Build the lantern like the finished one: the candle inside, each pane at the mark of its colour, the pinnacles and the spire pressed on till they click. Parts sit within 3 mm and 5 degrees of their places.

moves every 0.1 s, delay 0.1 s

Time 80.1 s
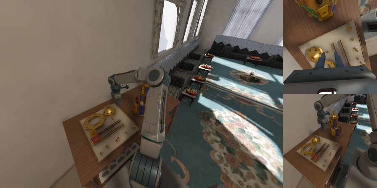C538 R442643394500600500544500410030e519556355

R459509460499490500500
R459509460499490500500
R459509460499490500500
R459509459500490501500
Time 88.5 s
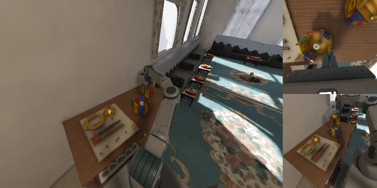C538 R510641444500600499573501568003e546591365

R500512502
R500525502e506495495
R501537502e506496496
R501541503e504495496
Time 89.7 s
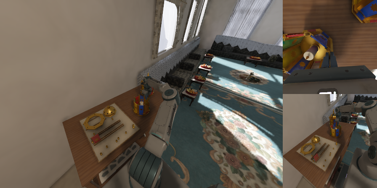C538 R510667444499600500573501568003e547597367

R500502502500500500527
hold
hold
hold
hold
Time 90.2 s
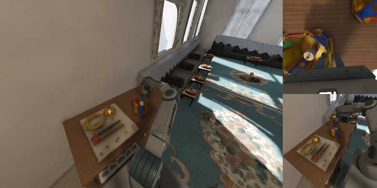C538 R510667443499600500573501568030e547597367

hold
R501498503
R501487503
R500474502
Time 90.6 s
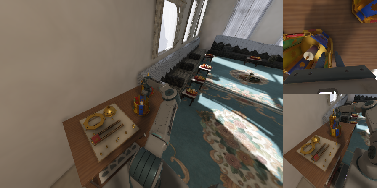C538 R510667443499600500573501568030e547596366

R499458501500502500500
R497449498500504500500
R490448491500509500500
R481456481500514500500
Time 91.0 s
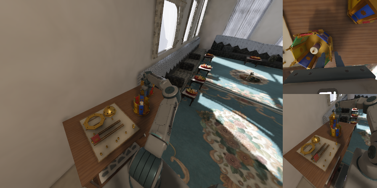C538 R509649442500600500576500565030e546585363

R471477471499518500500
R463497463499519500500
R460509460499519501500
R460511459500520501500
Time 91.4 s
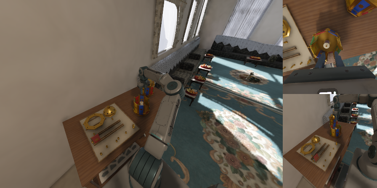C538 R496641429500600500590500544030e547574358

R459511459500520501500
R459511460500520500500
R460511460499520500500
R460512459499520501500
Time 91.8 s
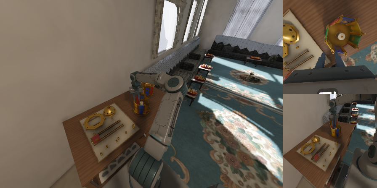C538 R482644414500600500598500521030e544567355

R460512459500520501500
R460511459500520501500
R459510459500520500500
R459511459499520500500
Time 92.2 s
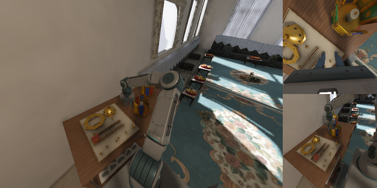C538 R465649396500600500600500493030e536559352

R460511459499519501500
R460511460500519501500
R460511459500520500500
R459511459500520500500e450487496
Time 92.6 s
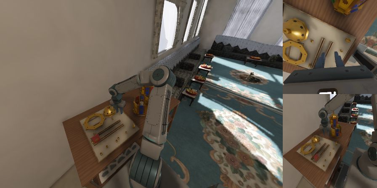C538 R446654377500600500593500462030e519552351

R460510459500520500500
R461510459500520501500
R459510459500519501500
R459511459499516501500
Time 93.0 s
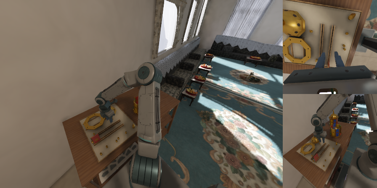C538 R430657359500600501578500438030e502548349

R461511460499512500500
R464510463500507500500
R471508470
R480506480
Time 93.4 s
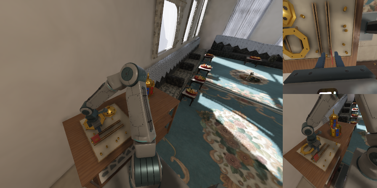C538 R416661344500600500569500427030e489549348

R491503490
hold
R501501501
hold
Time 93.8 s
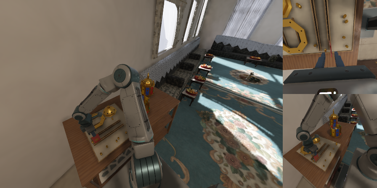C538 R410662339500600500568500427030e484550347

hold
hold
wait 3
R501508500
R501517500
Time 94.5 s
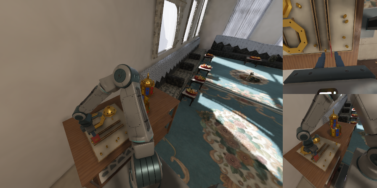C538 R410663339500600500568500427030e483550348

R501524501e477516508
R501525502e479521512
R501522501e480518509
R501515501
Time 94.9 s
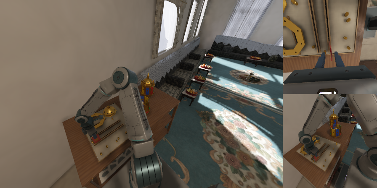C538 R410672339500600500568500427030e480557353

R501507501
hold
R501501501
hold
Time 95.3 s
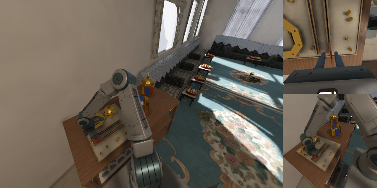C538 R410674339500600500568500427030e479558353

R501501501500500500470
hold
hold
hold
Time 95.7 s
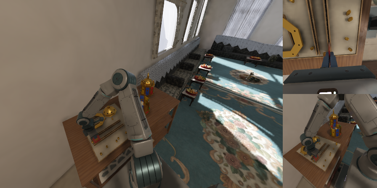C538 R410675339500600500568500427003e479558353

R501498501
R501487501
R504474503
R514464511
R526461520
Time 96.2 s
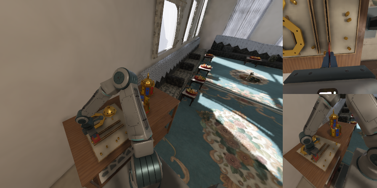C538 R410669339500600500568500427003e482555352

R536464528
R541471532
R544477534
R545481535
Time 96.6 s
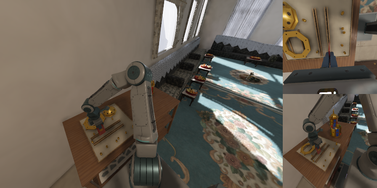C538 R425653350500600500568501427003e505546346

R545483536
R545484536
R546485536499501500500e527496490
R547487536e526498490
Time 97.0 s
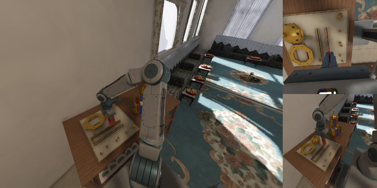C538 R443646365500600500568500427003e522544342

R547488537e522498490
R546489537e519498489
R546488536e517498490
R546489536e516499490
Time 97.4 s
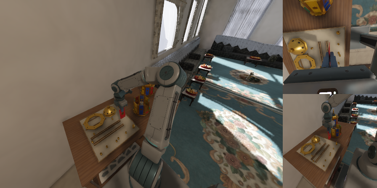C538 R460641378499600500568500427003e532546340

R546489537e514500491
R546489537e512501492
R546488537e511501494
R546488537
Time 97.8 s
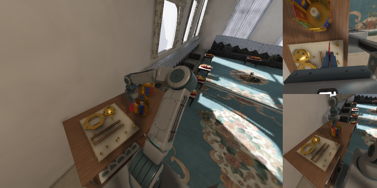C538 R481635394499600499568500427003e545550338

R546490537
R546491537
R545495535
R540499532
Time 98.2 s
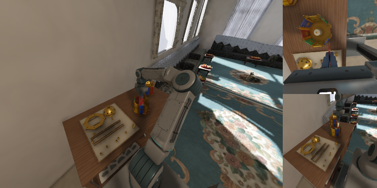C538 R500631409499600499568500427003e550556341

R528506523
R514511513
R505509506
hold
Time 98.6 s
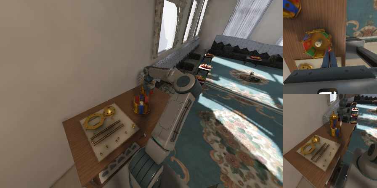C538 R509633417499600500568500427003e552560343

hold
hold
hold
R500508501
R500514501
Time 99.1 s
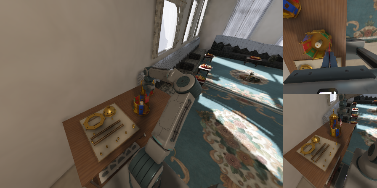C538 R509633417499600500568500427003e552560343

R500516501
R501512502
R501510501
R501508502
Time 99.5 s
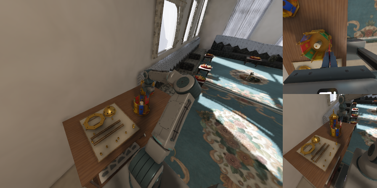C538 R509639417499600500568500427003e553562344

R500505502
hold
hold
R501501502
hold
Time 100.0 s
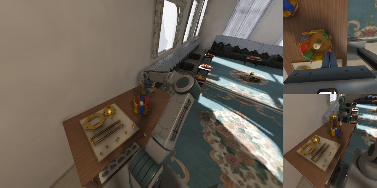C538 R509641417499600500568500426003e553563345

hold
R500512501
R500525501
R500537502
R501541501
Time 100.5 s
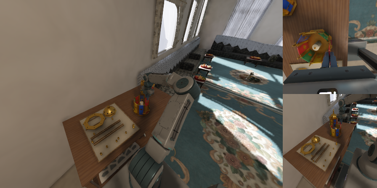C538 R509647417499600500568500427003e554564346

R500543501
R500540501
R500531501
R501520501
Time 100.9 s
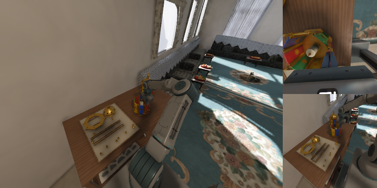C538 R509665416500600500568500426003e555573351

R501510501
hold
hold
R501502501500500500540
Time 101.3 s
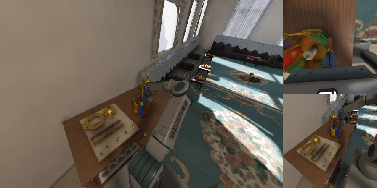C538 R509667417500600500568500427003e555574352

R501502502500500500540
R500501502500500500535
hold
hold
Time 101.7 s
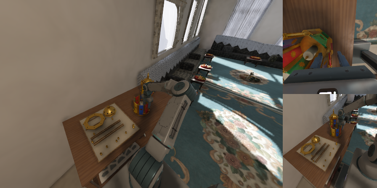C538 R509667416500600500568500427050e555573352

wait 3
R501498502
R501488502
R500474501
R495460500500498500500
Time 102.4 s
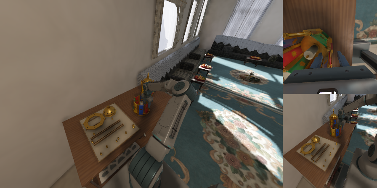C538 R509664416500600500568500427050e555571350

R487453498499496500500e489469484
R471462494499493500500
R457479490500490500500
R447498488500488500500
